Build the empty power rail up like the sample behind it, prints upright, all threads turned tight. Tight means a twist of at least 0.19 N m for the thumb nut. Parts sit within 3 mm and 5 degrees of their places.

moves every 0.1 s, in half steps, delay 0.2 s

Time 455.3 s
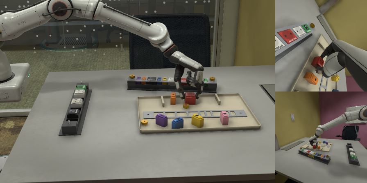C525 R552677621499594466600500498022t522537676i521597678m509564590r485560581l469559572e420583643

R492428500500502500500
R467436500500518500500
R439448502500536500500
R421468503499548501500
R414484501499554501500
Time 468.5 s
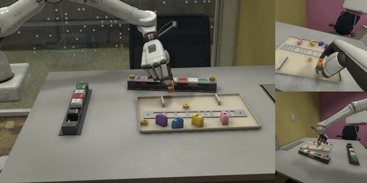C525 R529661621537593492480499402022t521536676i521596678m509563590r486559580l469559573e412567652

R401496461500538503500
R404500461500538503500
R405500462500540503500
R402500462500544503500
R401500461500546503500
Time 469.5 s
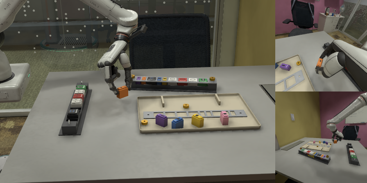C525 R477658600523592469419500441023t521536676i521596678m509564589r486560580l469559573e397550645

R402500460500544503500
R407500461500542503500
R407502461500540503500
R404504458500536503500
R409512461500530503500
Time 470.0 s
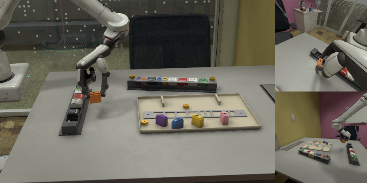C525 R451658589508592463403500477023t521536676i521596678m509564589r486560580l469559573e391545639

R419524466499526501500
R444540478499520501500
R472548490501510501500
R492544497501504501500
R496532498
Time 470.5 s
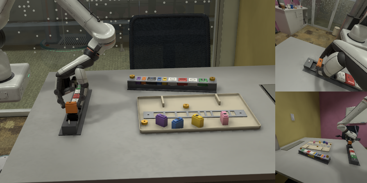C525 R430665581499592462400500501023t521536676i521596678m509564589r486560580l469559573e386542632

R499516501
hold
hold
hold
hold
hold
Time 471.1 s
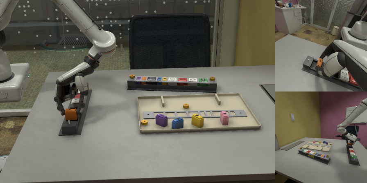C525 R430671581498593462400499502023t521536676i521596678m509564589r486560580l469559573e390545631

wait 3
R499502499499500499500
R500504497499498496500
R500508497
R497508500
R499506501
hold
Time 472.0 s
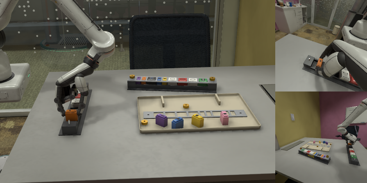C525 R430672580500592462400501501023t521536676i521596678m509564589r486560580l469559573e390545631

hold
hold
R499508499
R499516499
R497518500
R499514501t500513497i502488497
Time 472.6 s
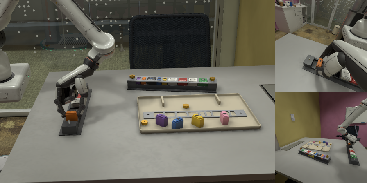C525 R430674580500592462400501501022t521536676i521596678m509564589r486560580l469559573e391546630

R499508501t500504499i501496499
Rt500499500i500501500
Ri500501500
Rt501498500i500502500
Ri500502500
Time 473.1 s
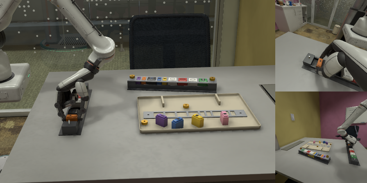C525 R430677580500592462400501501025t521534676i521597678m509564589r486560580l469559573e393547630

Rt500495500i500505500m500499502r500499502l500499502
Rt500496500m500499508r500498506l500500504
Rt500498500m500497510r500499505l501497507
Rm500498510r500498509l500498504
Rm499500508l501497505
Rr500499506l501499505
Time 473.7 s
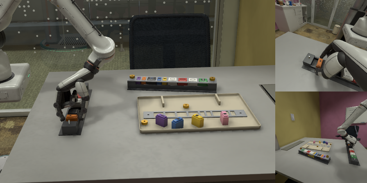C525 R430677580500592462400501501031t521530676i521603678m509562597r486559585l469558577e393547630

Rl501499504
Rm500500502r500500502l500500503
hold
R499496499
R499480499
R500460500t501497500i500503500
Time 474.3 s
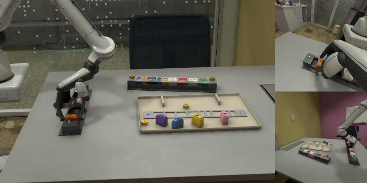C525 R430677580500592462400501501031t521530676i522603678m509561605r486557593l469555584e393547630

R506442500500496500500
R516436499500488500500t500497500
R547444498500478500500
R578460493499466501500
R597480492499458501500
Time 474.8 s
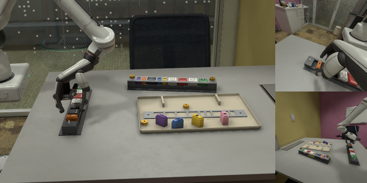C525 R432666580502593462400501497035t522527676i522606678m509561606r486557594l469555584e387543632

R602492493500450500500
R604498491499446499500
R601498491499444499500
R595498491499442499500
R591498492500442497500
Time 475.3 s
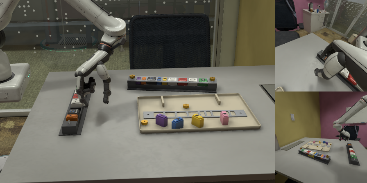C525 R457661578515593466409500458036t521527676i522606678m509562606r486557594l469555585e391546635

R588498492500444497500
R588498489500444497500
R585500489499444496500
R585498489499442496500
R588498492500442497500
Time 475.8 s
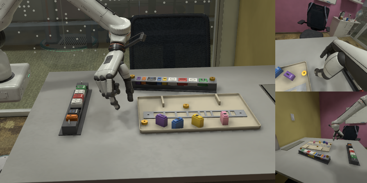C525 R484661576530593479443500418036t521527676i522606678m509561606r486557594l469555585e394547635

R590498491500444497500
R591500489500444497500
R591498489500444497500
R592498488499444496500
R591498489499448496500
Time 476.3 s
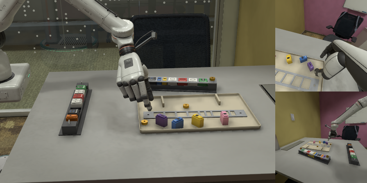C525 R508661574536593497492500400036t521527676i522606678m509561606r486557594l469555585e396550631

R584498490500456497500
R574496491500462497500
R568498491499466496500
R564500492500472494500
R561504492502476496500
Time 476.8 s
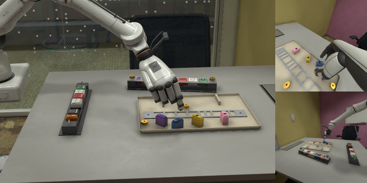C525 R532661572533593514536501407036t521527676i522606678m509561606r486557594l469555585e404561623

R558510492500476497500
R554520494499478496500
R544528495499482496500
R524532497500490497500
R509532497
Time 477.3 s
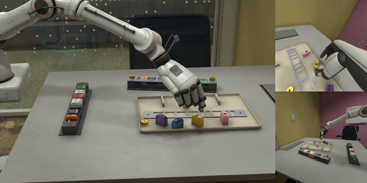C525 R548664571529593521558500419036t521527676i522606678m509561606r486557594l469555585e413577617

R500518500
R497506500500500497500
hold
hold
hold
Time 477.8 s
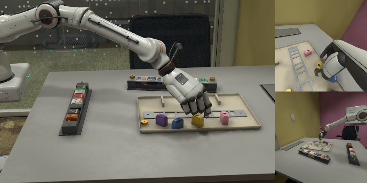C525 R552670571529593523562500421036t521527676i522606678m509561606r486557594l469555585e416584616

hold
R498500504
hold
hold
hold
R497508500
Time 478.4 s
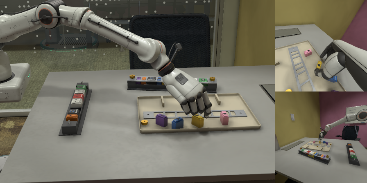C525 R552670571529593523562500421036t521527676i522606678m509561606r486557594l469555585e416584616

R497520500
R497526500
R497520500
R497516500
R497514500
hold
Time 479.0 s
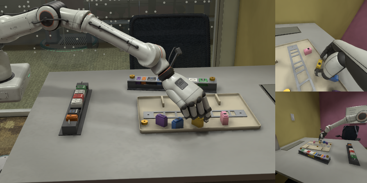C525 R552675571529593523562500421036t521527676i522606678m509561606r486557594l469555585e416586615

hold
hold
Rt500503500i500497500
Rt500505500i500495500
Rt500505500
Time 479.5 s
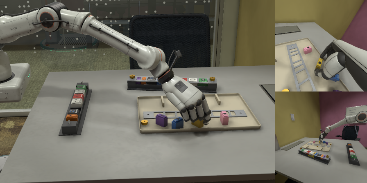C525 R551677570529593523562500421036t521527676i522606678m509561606r486557594l469555585e417587615

Rt500504500i500495500
Rt500504500i499495500
Ri499495500
Rt500503500i500495500
Rt500503500i500494500
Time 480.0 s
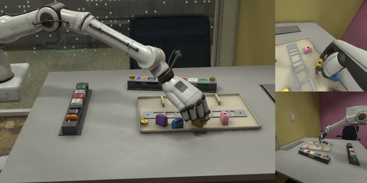C525 R551677570529593523562500421025t521534676i521599678m509561606r486557594l469555585e417587615

Rt501500500i500498500
Rt501506499i501493498m500500498r500500498l501500499
Rt501513497i502487496m500499495r500500496l501501496
R499498501t501518496i502483496r500500496
Ri502485496m500500495r500500496l501501496
Ri502484496m500500495r500500496l501501497
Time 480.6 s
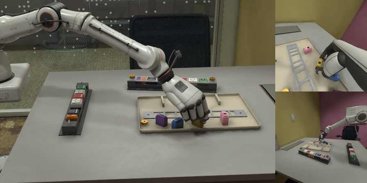C525 R551677570529593523562500421022t522535676i522595678m509561603r486557592l470556583e417587615

Rt501517496r500500496l501501497
Rm500500496r500501496l500501497
Rm500500496r500501496l500500497
R499494501m500500496r499501496l500501497
R499478501m500501496r499501496l500501497
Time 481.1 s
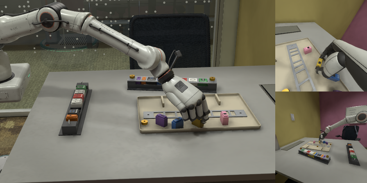C525 R551677570529593523562500421021t521536676i522595678m509561596r486557585l470558577e417587615

R499460501
R497438500m500502498r500502498l500501498
R491432503500498500500
R466434510500494500500t502517496m500502498r500502499
R437448517500490500500
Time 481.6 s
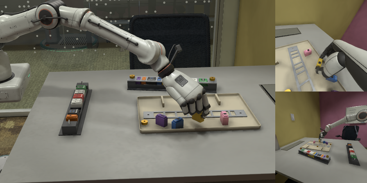C525 R551670570529593523562500421022t521536676i522595678m509562590r486559580l469559573e415584616

R416466521500486500500
R403482525501482501500
R404494523501482501500
R413498521501482501500
R424500518501484501500
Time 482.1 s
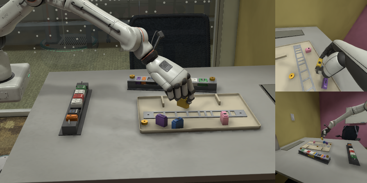C525 R535658575528593525569499428023t522536676i522595678m509564589r486560580l469559572e402561618

R430500519503484503500
R433500519503482503500
R429500517501482501500
R421500518501480501500
R417500522501478501500
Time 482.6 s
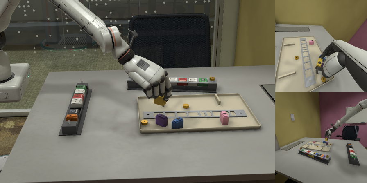C525 R514658581524593529579499439023t522536676i522595678m509564589r486560580l469559572e390548619

R410500524501476501500
R403500525501476501500
R399500526501474501500
R397500527503472503500
R397500527503474503500
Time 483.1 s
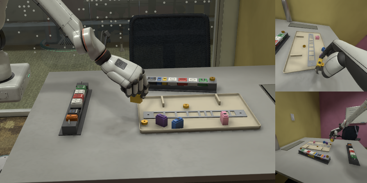C525 R490658587518593532590498456023t522536676i522595678m509564589r486560580l469559572e377539621

R396500526503474503500
R397500527503474503500
R397502527503474503500
R397502527503476503500
R399504526503480503500
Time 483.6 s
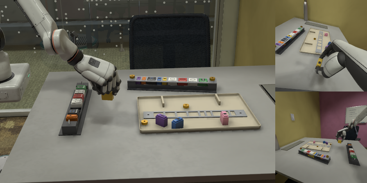C525 R462658595510593535597498478023t522536676i522595678m509564589r486560580l469559572e363533625

R404512526503482503500
R408520525503482503500
R434536517503486503500
R466550510
R489550502
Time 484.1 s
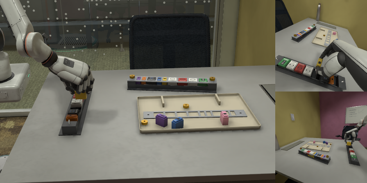C525 R435660602503593537600498495023t522536676i522595678m509564589r486560580l469559572e352529629

R496540501500498503500
R499520499
R499506501
hold
hold
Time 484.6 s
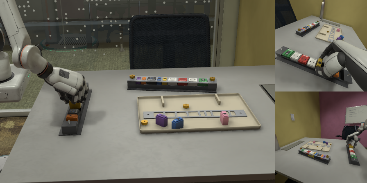C525 R431671603501593538600500499023t522536676i522595678m509564589r486560580l469559572e356532623

R500498500
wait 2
R501500499
hold
R500498500
hold
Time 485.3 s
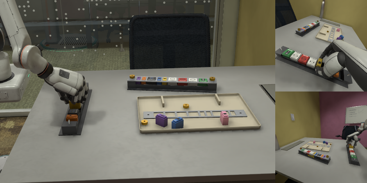C525 R431671603501593537600500499023t522536676i522595678m509564589r486560580l469559572e357532623

hold
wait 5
R500504503499500501500
R500508506497500503500
R498512504
R499510501499500501500
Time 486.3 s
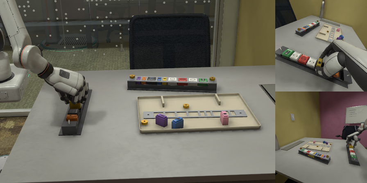C525 R431671603500593537600500499023t522536676i522595678m509564589r486560580l469559572e357532623

R500506500
hold
hold
hold
R499508501
R499518501
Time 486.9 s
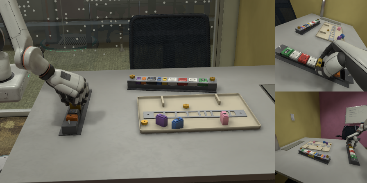C525 R431673603499593536600501499023t522536676i522595678m509564589r486560580l469559572e358532622

R500520500
R500514500t502513497i501488497
R499508501t500504499i500496499
R499502501t500499500i500501500
Ri500502500
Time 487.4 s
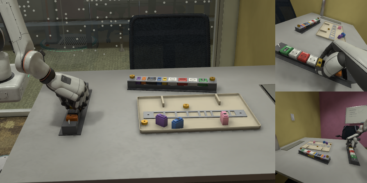C525 R431677603499593536600501499023t522536676i522595678m509564589r486560580l469559572e360534620

Rt500499500
Rt500498500i501502500
Rt500496500i501504500
hold
Ri500503500m500499503r500499502l500499502
Ri499502500m500499508r500496504l500500504
Rm500499508r500498508l500499505
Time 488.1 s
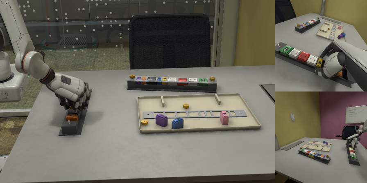C525 R431678603499593536600501499030t522531676i523601678m509564589r486560580l469559572e360534620

Rt499500500m500500509r500499506l501497508
Rm500500508r500500504
Rm500499507r500500503l500499503
Rm500500503r500500503l500500503
R500496500m500499502r500500503l501500502
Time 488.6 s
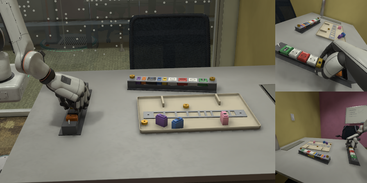C525 R431678603499593536600501499031t521530676i522603678m509563601r486557588l469556581e360534620

R500480500r500500503
R500462500r500500503l501499501
R504446499
R516438496497498500500
R544444486492492500500
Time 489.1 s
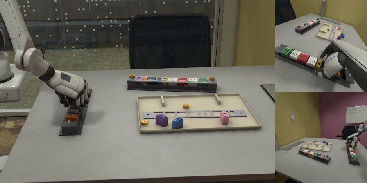C525 R431674603499593536600501499031t521530676i522603678m509561605r486557593l470556584e358532622

R574458477489486500500
R590476471486484499500
R595488470483484499500
R599494468480482496500
R597498470480480494500
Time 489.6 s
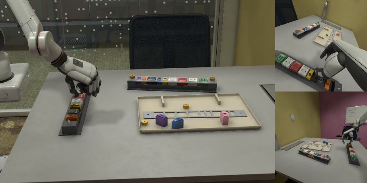C525 R445661598496596528600502507031t521530676i522603678m509561605r486557594l470555585e359532626

R596500471479478492500
R597498470478478491500
R597498470476478489500
R595498470476478489500
R595500470478478488500
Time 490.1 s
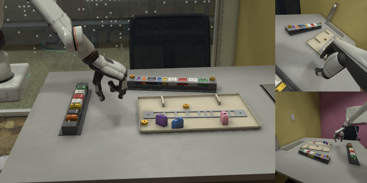C525 R472661588496600508596502527031t521530676i522603678m509561605r486557594l470555585e375539619

R595500470479478486500
R593500468479478486500
R595498467479478486500
R595500467481480485500
R593502468484480485500
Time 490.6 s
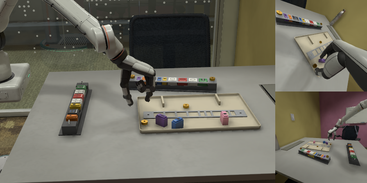C525 R499661579504599489589502546031t521530676i522603678m509561605r486557594l470555585e390550614

R590506468485482487500
R583512469488486487500
R569522474489488488500
R549532482492490491500
R524534491496494493500
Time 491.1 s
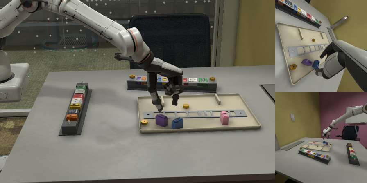C525 R525662569516596477579501561031t521530676i522603678m509561605r486557594l470555585e404569609

R507532496
R499518499499500496500
hold
hold
hold
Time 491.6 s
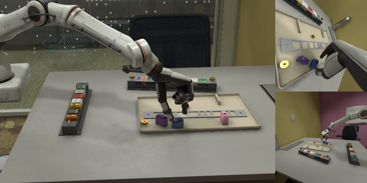C525 R532670566521594474576501565031t521530676i522603678m509561605r486557594l470555585e409579606

R499500501
hold
R499504501
R499514501
R499522501
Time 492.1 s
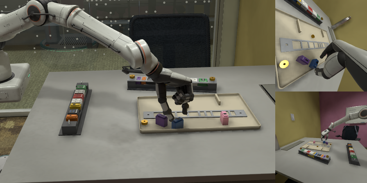C525 R532670566522594474576500564031t521530676i522603678m509561605r486557594l470555585e409579606

R499522501
R499518501
R499516501499502499500
R499510501
hold
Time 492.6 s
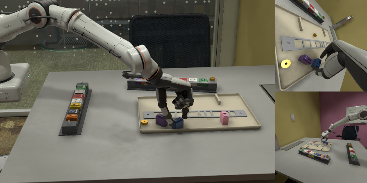C525 R532676566522594474576500564031t521530676i522603678m509561605r486557594l470555585e410581606

hold
Rt500502500i499499500
Rt500504500i499496500
Rt500504500i500496500
Rt500504500i500496500
Rt500503500i500496500
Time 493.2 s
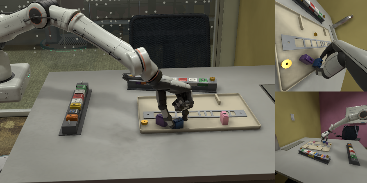C525 R532677566522594473577500564027t521533676i521601678m509561605r486557594l470555585e410581606

Rt500503500i500496500
Rt500499500i501500500
Rt501505499i501494499m500500499r500500499l500501499
Rt501512497i501488497m500500496r500500496l501500496
Rt501517496i501483496m500500495l501501496
Ri502485496m500500495r500500496l501501496
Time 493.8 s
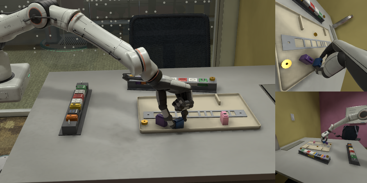C525 R532677566522594473577500564023t521535676i522598678m509561605r486557593l470555584e410581606

Ri502484496m500500495r500500496l501501496
Rt501516497m500500496r499500496
Rm500500496r499501496l500501497
Rm500500496r500501496l500501497
Rm500500496r500501496l500501497
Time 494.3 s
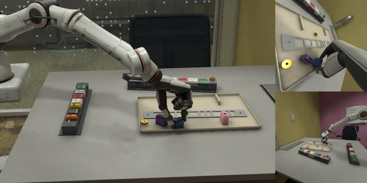C525 R532677566522594473577500564021t521537676i522596677m509562597r486557587l471557578e410581606

Rm500501496r500501496l500501497
R496498501
Rm500502498r499502498l500501498
R497496503
hold
